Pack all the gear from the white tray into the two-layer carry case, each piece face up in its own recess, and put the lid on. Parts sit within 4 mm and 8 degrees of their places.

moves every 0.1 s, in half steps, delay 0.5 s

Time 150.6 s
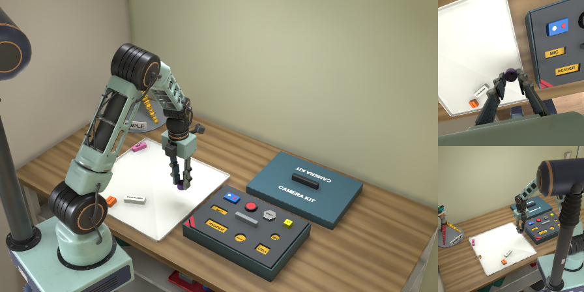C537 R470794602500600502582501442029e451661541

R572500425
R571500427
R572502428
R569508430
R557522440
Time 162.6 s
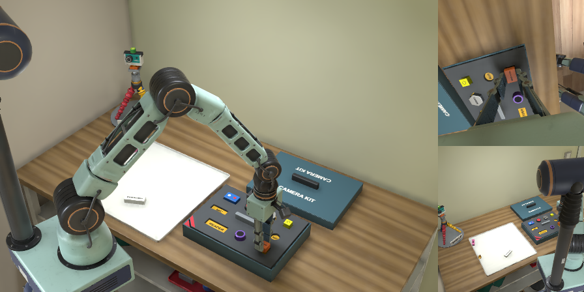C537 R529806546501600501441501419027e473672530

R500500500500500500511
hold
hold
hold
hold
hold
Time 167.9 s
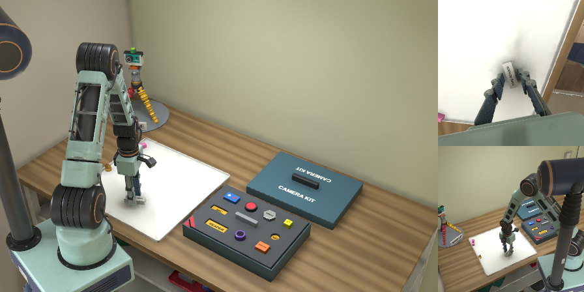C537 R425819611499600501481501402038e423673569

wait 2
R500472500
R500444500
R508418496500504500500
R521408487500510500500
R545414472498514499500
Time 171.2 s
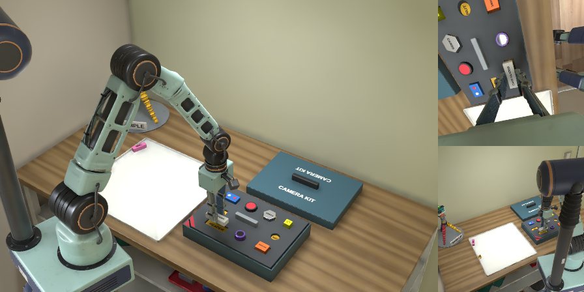C537 R496801571501600501441501419023e452662541

R500504500
hold
hold
hold
R500500500500498500511
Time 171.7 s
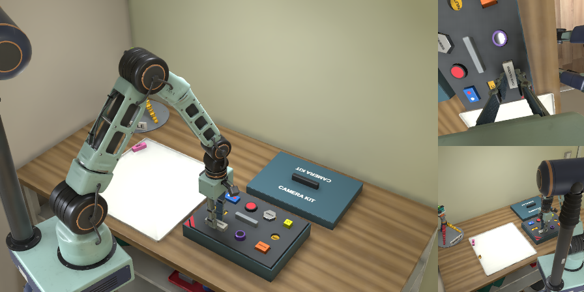C537 R495808570500600501441501419023e456665543

hold
hold
hold
hold
hold
R499474502
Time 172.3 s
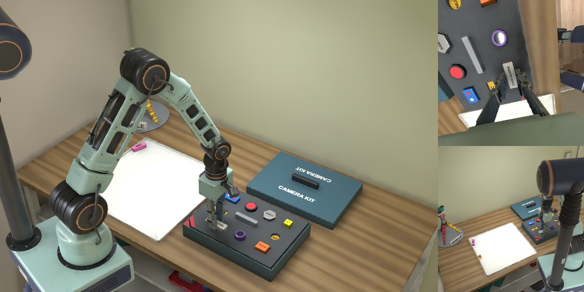C537 R495808570500600501442501419029e456665543

R493448507500500500497
R467444528
R438460552
R423478568
R416492571
R416502571
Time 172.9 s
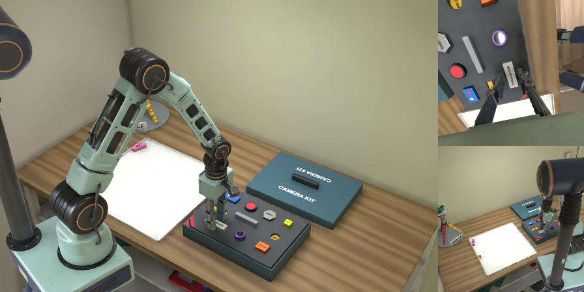C537 R495804571500600501442501419034e452662541

R418504572
R418506572
R416506571
R418506572
R418506572
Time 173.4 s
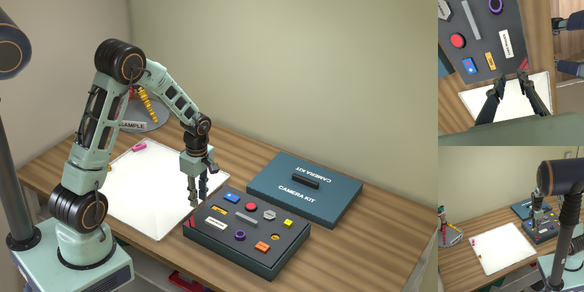C537 R476797586500600501442501419031e439659546

R418504572
R416504571
R416506571
R418506572
R418506572501498498500
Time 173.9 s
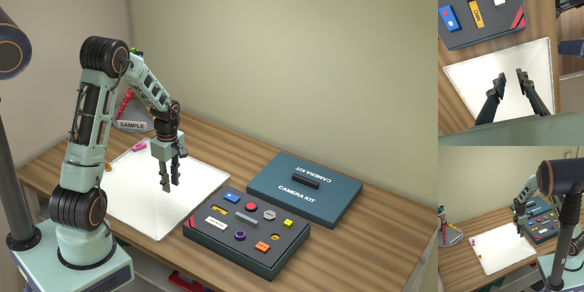C537 R453798606500600501442500419031e428662556

R418506572
R416506571e467534535
R417506569
R419506571
R417510569
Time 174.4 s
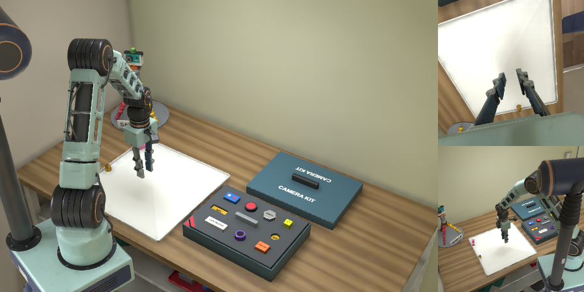C537 R430799626500600501442500419031e417669566

R426520563
R442530550
R465534530
R488532511
R501520503
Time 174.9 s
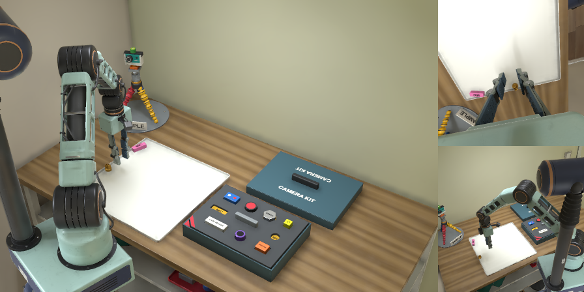C537 R407801645500600500442500418031e406680576

hold
hold
hold
hold
R498496499500486500500
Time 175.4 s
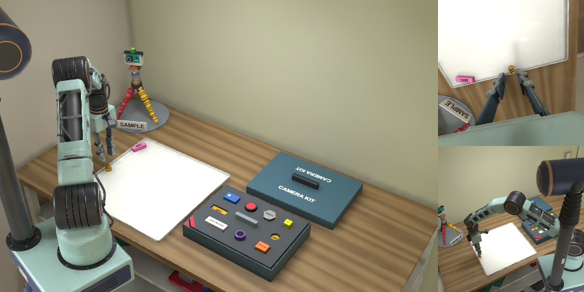C537 R396809654500600500442500418031e401690582

R498492499500470500500
R498492499499466502500
R499494497499470502500
R499502497500478500500
R499510497500488500500
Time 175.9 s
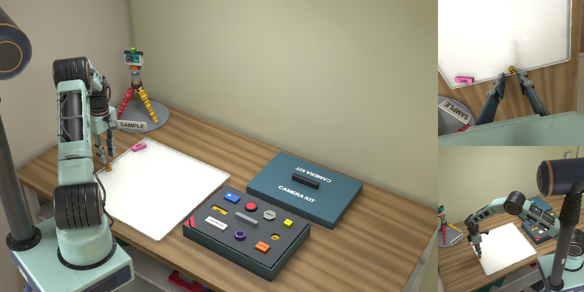C537 R396809654500600501443501418031e402689582

R498510499
R500504500500498500500
hold
hold
hold
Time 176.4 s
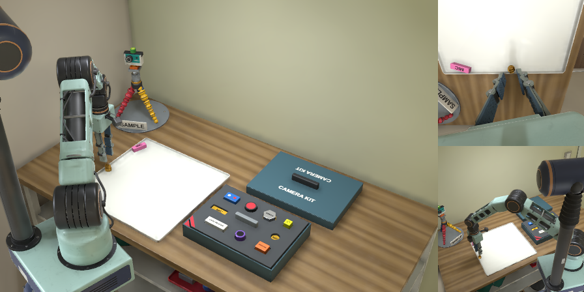C537 R396808654499600501467501406031e404689582

R499516502500502500500
R499532502
R500538500
R500532500
R500524500
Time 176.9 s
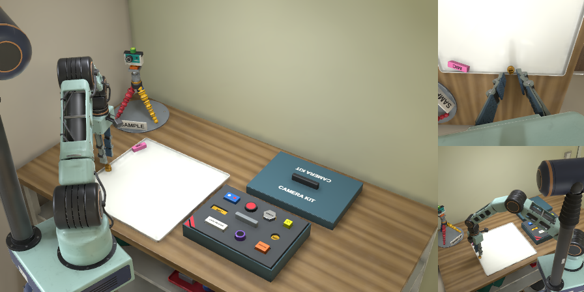C537 R396809654499600501468501405031e404689582

R500516500
hold
hold
R500500500500500500476
hold
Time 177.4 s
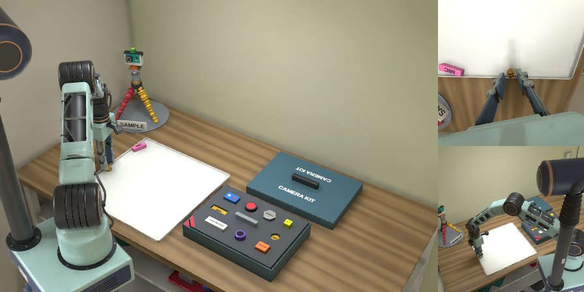C537 R396817654499600501467500405031e404694585

hold
hold
hold
hold
hold
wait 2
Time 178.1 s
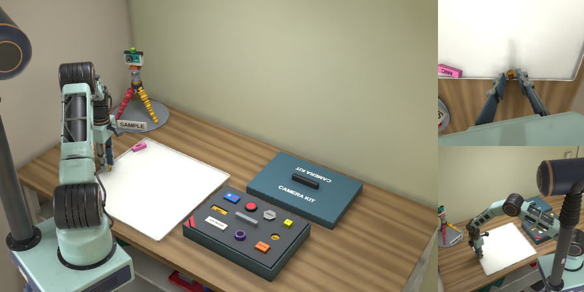C537 R396818654499600501467500405031e404694585

hold
R500474500
R502444501
R509420494
R519410486
R543416471
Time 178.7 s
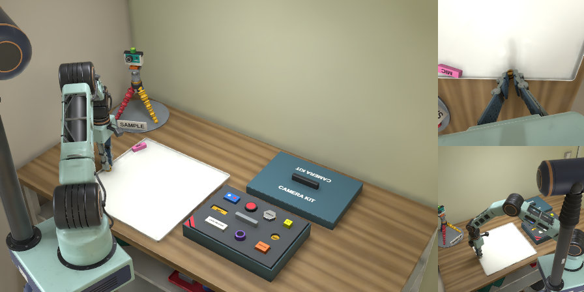C537 R396818654499600501467500405014e404694585

R565436457
R578460449
R584476443
R588490441
R589496439
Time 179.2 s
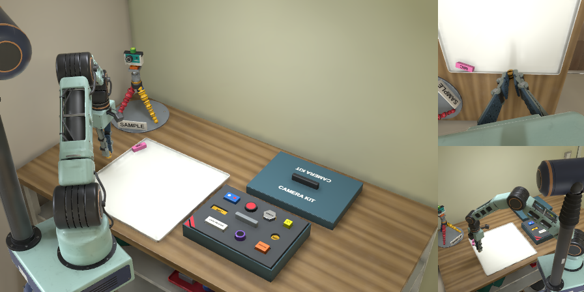C537 R400798651500600501468501405014e406681577

R588500441
R588500441
R588500441
R588500441e546482468
R586500440e545486470
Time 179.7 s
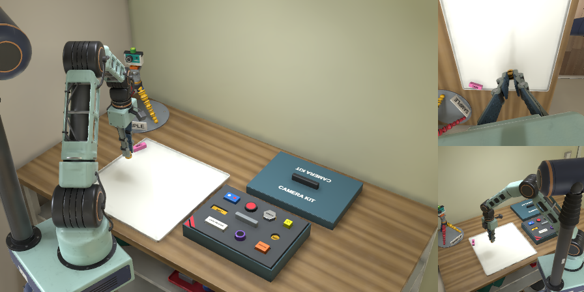C537 R424792635499600501468501405014e417668566

R588500441
R589500439
R589498439
R588500441
R588500441
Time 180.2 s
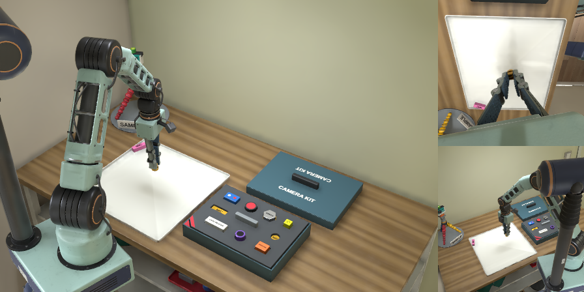C537 R448792619500600501468501405014e429663557

R588500441
R586500440500500500500
R586500440
R588500441
R588500441
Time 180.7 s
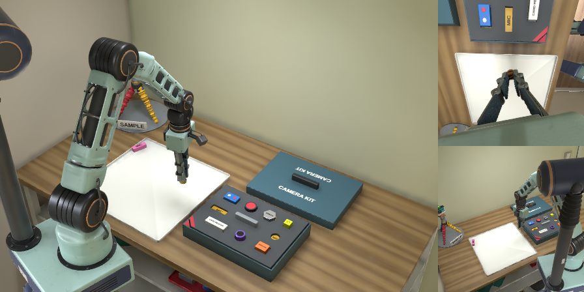C537 R473792603500600501468501405014e439661549

R586500440
R586500440
R588500441
R587500443
R585500442
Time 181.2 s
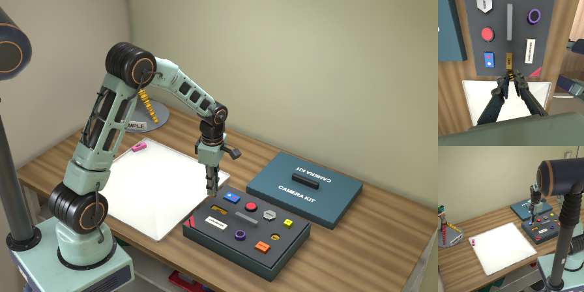C537 R497792586499600501468501405014e450662543

R589502439
R586508440
R572520450
R558530460
R533534479
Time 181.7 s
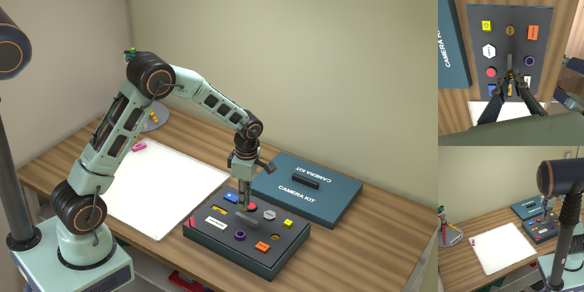C537 R521792570499600501468501405014e462666537

R512532493
R502520501
hold
hold
hold
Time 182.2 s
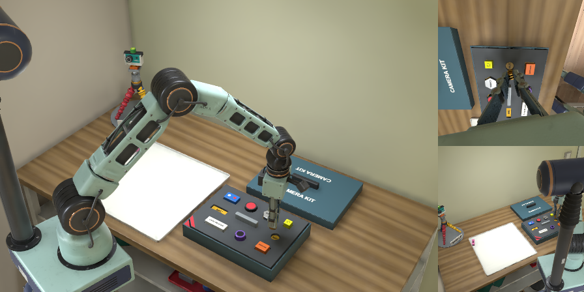C537 R539798558499600501468501405014e474675534

hold
R502512501
R503526502
R503528502
R502522501501500498500
R500514500
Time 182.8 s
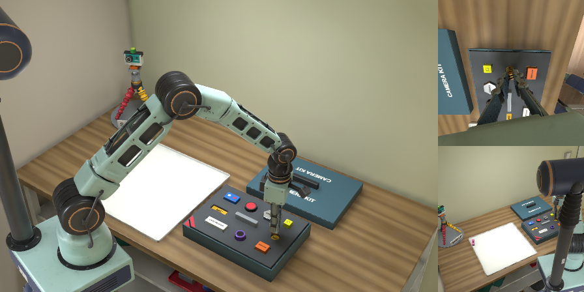C537 R539800558500600501468501405014e475676534

R500510500
R500506500
hold
hold
R499500502500498500512
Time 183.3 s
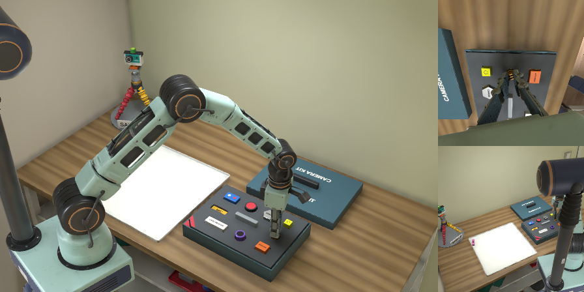C537 R540806558501600502467502405014e477679535

hold
R500500500
hold
hold
hold
R496474502
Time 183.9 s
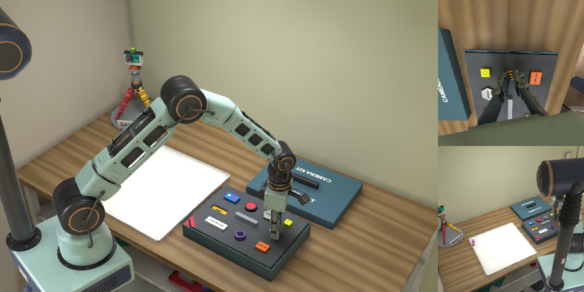C537 R540807558501600502468502405018e478679535

R492450509500498500508
R468450534498494499500
R445464560498490499500
R431478577498486499500
R429490577498484499500
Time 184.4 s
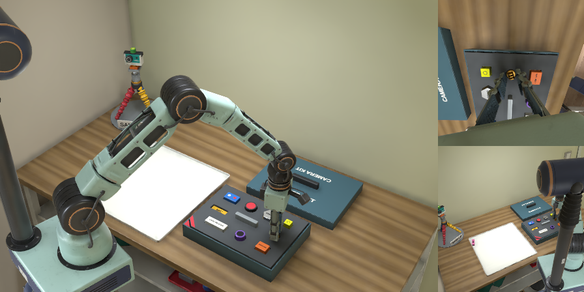C537 R540805559501600502468502405026e477678535

R429500577499484497500
R425504579499484497500
R426502578499482497500
R427504579499482497500
R427504579501482498500
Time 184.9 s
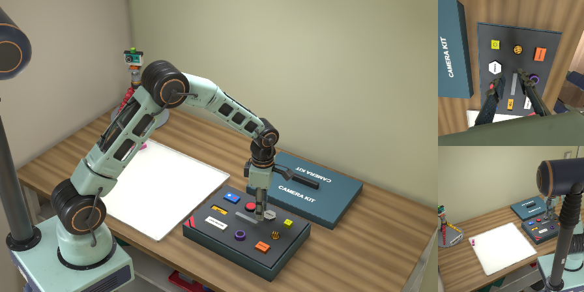C537 R525796574502600501478501402034e465670541

R427504579501482498500
R429504577499484497500e473504530
R426504578499484497500e472506531
R427504576501482498500e468510534
R426504578501482498500e467512535
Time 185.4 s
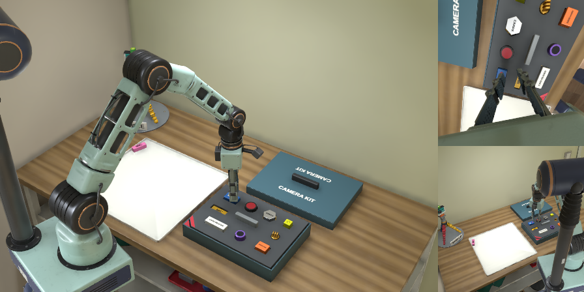C537 R504797596505600501495501400034e454669550

R427502579501482498500
R427504579501482498500
R429504577501484498500
R426504578501484498500
R429504577502482497500
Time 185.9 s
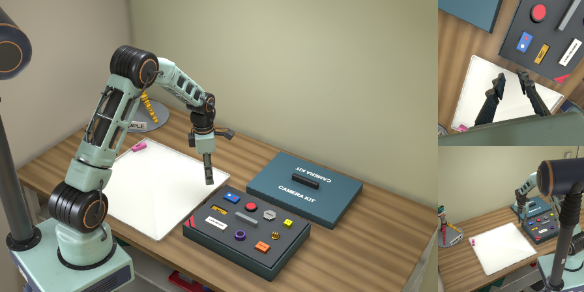C537 R484798617507600502512501401034e446671560

R426504578502482497500
R426504578502482497500
R426504578501482498500
R426504581501482498500
R427504579502482497500
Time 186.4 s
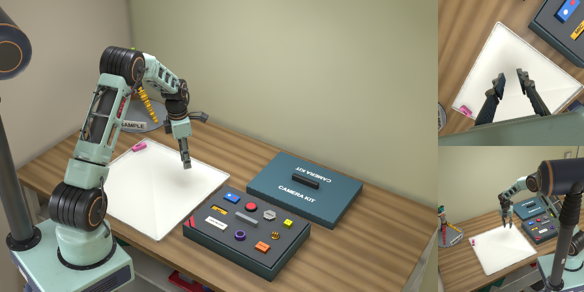C537 R464799638509600503528501404034e436677570

R426504578502482497500
R427504576502484497500
R426506578504484498500
R427510576503484499500
R435518567503488499500
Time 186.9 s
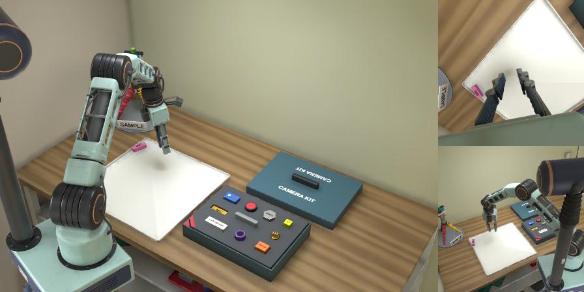C537 R443800660511599505544500410034e426688581

R450528556503492499500
R469532535
R488532514
R499518504
hold
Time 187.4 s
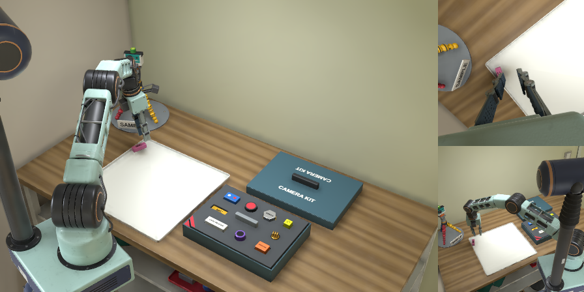C537 R424803680512599508556500417034e416707591

hold
hold
hold
R501516503501498498500
R502532504
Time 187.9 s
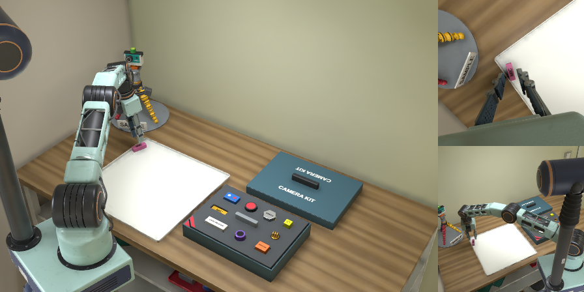C537 R420809685512599509557501418034e414717594

R501538503
R501530503502498501500
R500522500
R500516500
hold
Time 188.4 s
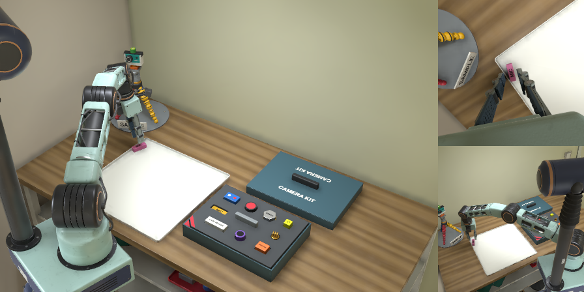C537 R420812685512599509558501418034e414720594

hold
R500500500500500500475
R500500500
hold
hold
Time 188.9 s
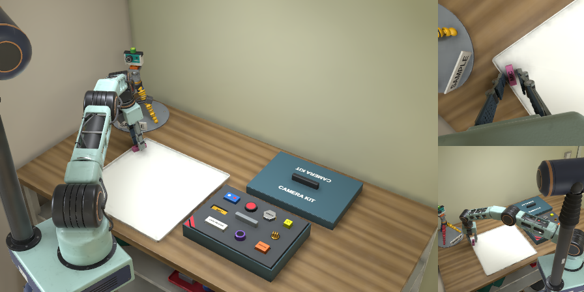C537 R420818686512599510559501419034e414723595

hold
hold
hold
hold
R500476500
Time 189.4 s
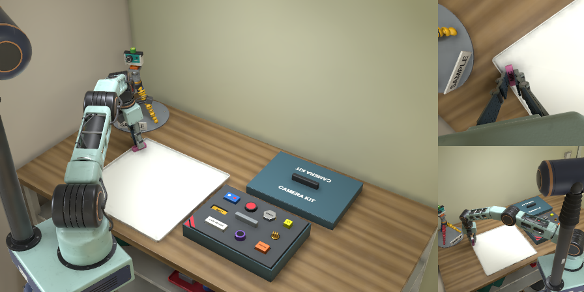C537 R420818686512599510559501419017e414723595

R500452500500502500500
R501434496500512500500
R499436490498524499500
R498446482500530500500
R498460474500534500500
R501470467500536500500
R500478461498536499500
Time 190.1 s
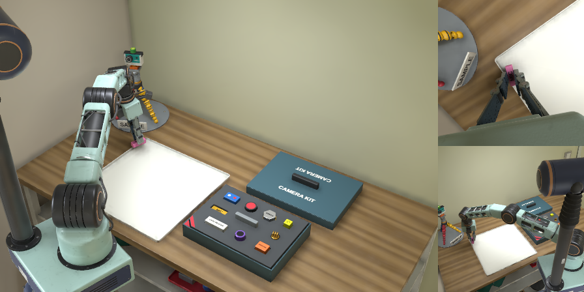C537 R420809685512599510555502417017e414717594

R499484458498534499500
R497490457500534500500
R499494456500536500500
R500496454500536500500
R499496456498534499500
